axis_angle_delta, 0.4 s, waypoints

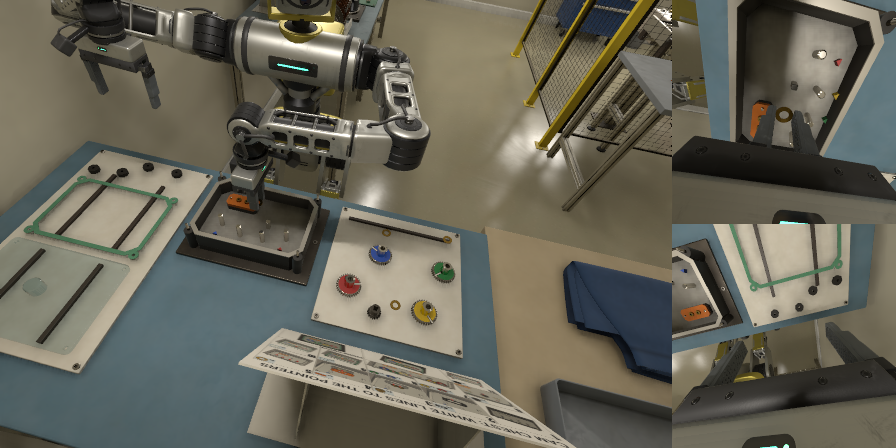R 282 -319 257, 0 -5 -100, -5 -100 5, 110. L 370 -17 103, -1 0 -100, 100 -6 -1, 23. Base. Camera 873 196 692, -63 -3 -77, -17 98 11

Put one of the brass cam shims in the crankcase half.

right position: 0.0 0.0 0.0; rotation: 0.58 -0.18 0.79 0.7
left position: 2.9 -7.8 -1.8; rotation: -0.05 -0.73 -0.68 0.8; gripper: 2.1
base: -0.1 0.0 0.0
